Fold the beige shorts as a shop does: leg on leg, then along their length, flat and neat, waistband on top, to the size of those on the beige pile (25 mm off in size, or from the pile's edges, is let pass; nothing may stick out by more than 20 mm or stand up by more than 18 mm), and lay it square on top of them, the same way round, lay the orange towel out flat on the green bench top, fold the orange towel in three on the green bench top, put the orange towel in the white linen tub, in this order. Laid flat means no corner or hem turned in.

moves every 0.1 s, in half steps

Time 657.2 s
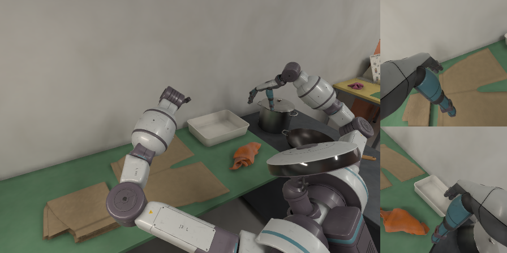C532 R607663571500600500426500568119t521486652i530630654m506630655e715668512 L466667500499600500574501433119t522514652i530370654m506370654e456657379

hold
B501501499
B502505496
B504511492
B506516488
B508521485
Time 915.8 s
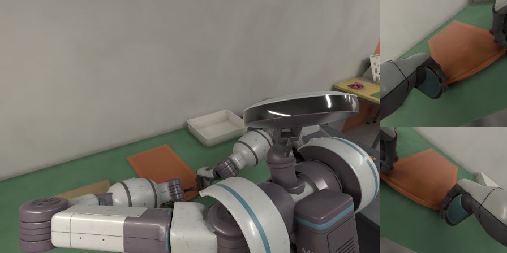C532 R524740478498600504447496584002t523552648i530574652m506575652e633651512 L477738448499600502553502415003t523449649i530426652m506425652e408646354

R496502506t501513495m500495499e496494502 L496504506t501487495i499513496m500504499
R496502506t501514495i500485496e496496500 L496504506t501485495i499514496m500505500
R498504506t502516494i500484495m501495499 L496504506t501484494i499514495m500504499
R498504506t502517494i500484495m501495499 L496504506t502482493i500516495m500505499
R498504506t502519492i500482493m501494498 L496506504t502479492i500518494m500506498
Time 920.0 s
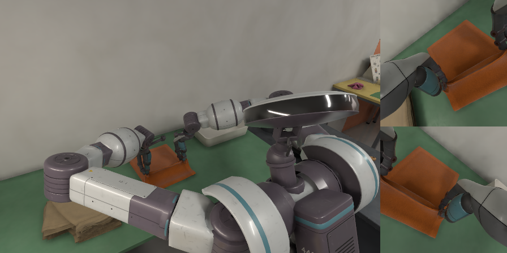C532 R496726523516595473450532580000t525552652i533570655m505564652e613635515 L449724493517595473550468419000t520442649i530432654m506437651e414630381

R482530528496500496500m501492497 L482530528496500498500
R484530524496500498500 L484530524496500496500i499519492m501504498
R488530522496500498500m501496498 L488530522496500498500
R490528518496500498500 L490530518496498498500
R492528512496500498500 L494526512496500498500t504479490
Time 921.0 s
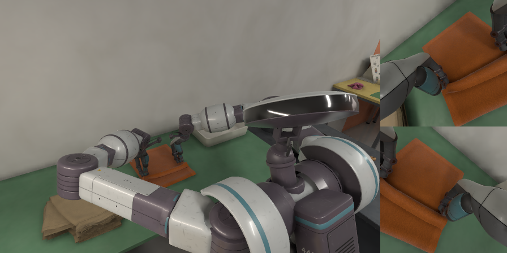C532 R492735529520593468451537579000t521559650i532567655m506562652e605642514 L445734499520593468549463421000t521442649i533434654m507437651e418637390

Rt500501499i498495498m499503502
R500490502504500502500t500499499i500496498m499504501 L500490502504500502500t503484493i496515493m500503499
R498474502510500506500t499494501i500499500m499505503 L498474502510500506500t502496499i497507497m500499501
R500464500514500508500t499486502i501506501m499510503 L498464500514500508500t500512503i498497500m499492503
R502468498514500508500m499507502 L502468498514500508500t501511503i499498501m499494503
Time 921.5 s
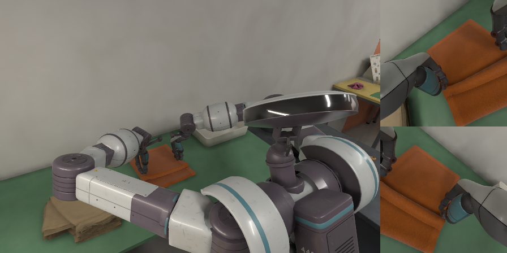C532 R492730530516596475449529581000t520549651i532569655m505569655e608640514 L444729500516596475550471419000t521447651i530432654m506433653e416635387

R502478494516500510500t500488502i499508501m500507501 L504480496516500510500t500513503i499495501m499492502
R502486492520500512500t500495501i498503500m500503500 L504486494518500512500t500506502i500498501m500498501
R506492488522500514500t501495501i498504500m501505500e528490502 L508490490520500514500t500506501i500495500m500496500e489494468
R508492482522500514500t501499501i499501500m501501500 L510490488522500514500t500501500i500499500m501500500e489496468
R510492476520500514500t501496501i500504500m501504500 L514492484522500512500t500503500i500497500m500497500e489502466
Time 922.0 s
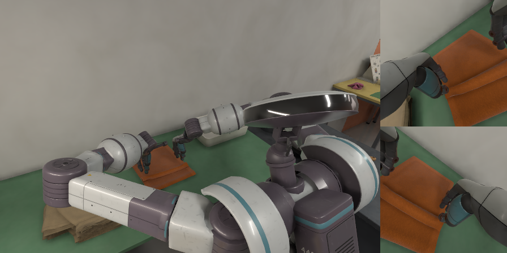C532 R493727528504600493447508585015t520540653i531576656m505575655e615637515 L446725498504600493553492415010t521457653i530427655m506427654e414634379

R508492474520500514500t501499500i500500499m500501499 L516494482522500512500t500499500i500501500m500500501e490510470
R508496474522500512500t501496500i500503499m500504499 L516496482522500514500t500503500i500497500m500496500e490514470
R510500474522500512500t501501500i499499499m500500499 L516498482522500514500t501500500i500500499m500500499e492516474
R510498476522500512500t500497500i499503500m500503500 L512498482522500512500t500504500i500496500m500497500
R510500478522500514500t500499500i499501500m500501500 L512502482522500512500t500501500i500499500m499500500
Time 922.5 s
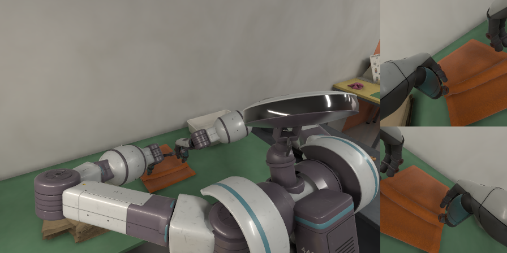C532 R494726522493599511447487584019t521538653i530577654m505578654e621640514 L449724495493599511552513416013t521459653i530425654m506425654e411637371

R510502482520500512500t500495500i500505500m500505500 L512504484520500512500t500504499i500496500m500496500
R510508484518500512500t500499500i500501500m500501500 L510508484518500512500t500500499i499500500m500499500
R508514484518500510500t500497500i500504500m500504500 L508512486518500512500t500503500i500497500m500496500
R508518484518500510500t500499500i500501500m500501500e504524498 L508518486518500510500i500499500m500499500
R506518486518500510500t500496500i500505500m500504500 L508518486518500510500t500505500i500495500m500495500
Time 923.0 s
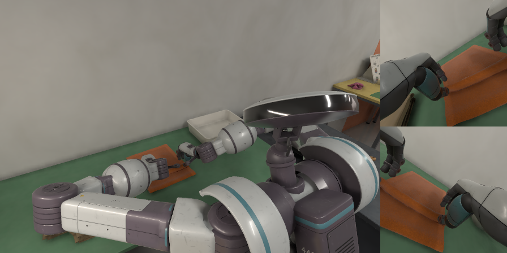C532 R496727519483595528450467580027t521534653i530582654m505582654e624647514 L451725492483595528550533420020t521462653i530422654m506421654e410645366

R506518490518500512500t500499500i500501500m500501500 L506520488518500510500t500501500i500499500m500499500e502528492
R502518496512500508500t500496500i500504500m500504500 L502520496512500508500t500504500i500496500m500496500
R500520504t500499500i500501500m500501500 L498520504t500501500i500499500m500499500
R494518512t500496500i500504500m500504500 L494518512t500505500i500495500m500496500
R492516516t500493500i500506500m500506500 L492514516t500507500i500493500m500494500
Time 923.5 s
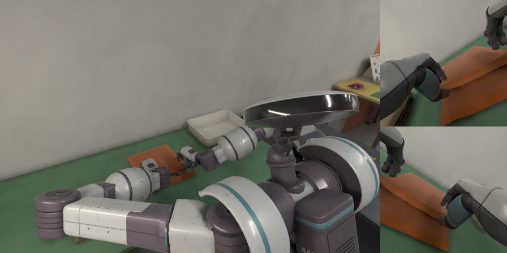C532 R496732519478591536452458577034t521531653i530586655m505586654e624653513 L451730492478591535548542423028t521466653i530418654m506418654e411650366

R488508518t501490500i500509500m500509500 L488508518t500510500i500490500m500490500
R488502520t501489500i500511500m500511500 L488502520t500511500i500489500m500489500
R486500524t500490500i500510500m500510500e488494502 L486500524t500511500i500489500m500489500
R484500528t500493500e488492502 L484500528t501510500i500491500m500491500e504494516
R481500532e488496502 L482500530e504494518
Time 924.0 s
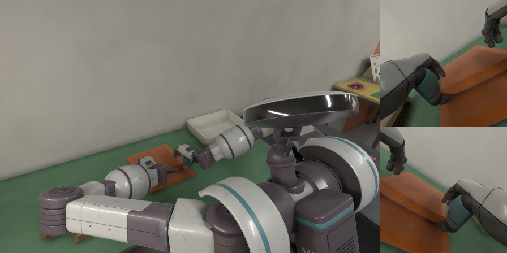C532 R492733525478591536452458577063t521516653i530600655m505600654e622653513 L447731498478591535548542423061t521483653i530401655m506401654e412651369

R481500534e488498502 L479498534e506496518
R481502532e486498502 L479502532e506498518
R479496534e486496500 L479498534502500500500e506498518
R479500532e486498500 L481500532e506500518
R479500532e486500500 L481502532e506500518
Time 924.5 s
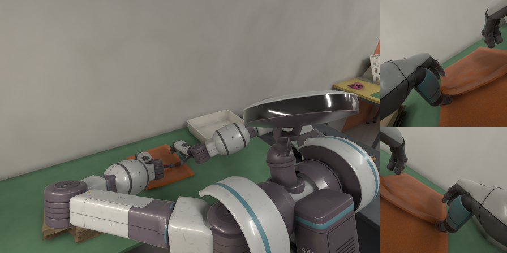C532 R487733534478591535452458577065t521515653i530600655m505601654e618652513 L442731507478591536548542423064t522485653i530400654m505400654e413650374

R482500530e486500500 L482502530
R484500530e486500500 L482500530t499500500
R484500528e486500500 L484498528
R484500526e486500500 L484500528
R482498528e486498500 L484500526
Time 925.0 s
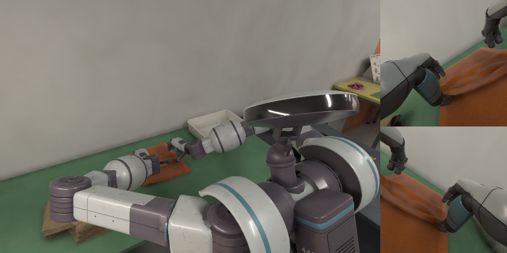C532 R483733541478591535452458577065t521515653i530600655m505601654e615651513 L438731514478591536548542423065t521485653i530400654m505400654e414649378

R484500526e484500500 L484500526
R484500526e486500500 L482500526
R484500524e484500500 L484500526t500500501
R482498526e484500500 L484500526
R484500524e484500500 L486500524
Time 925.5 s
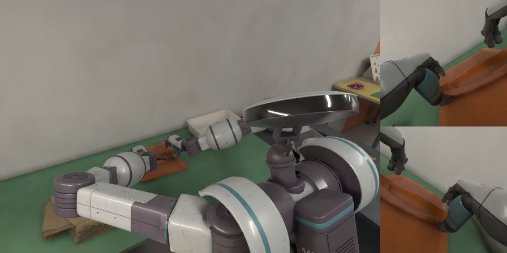C532 R478733548478591535452458577065t521515653i530600655m505601654e611651513 L433731521478591536548542423065t521485654i530400654m505400654e416649383

R490500518 L488500518t501499500
hold
hold
hold
hold
Lt500500499
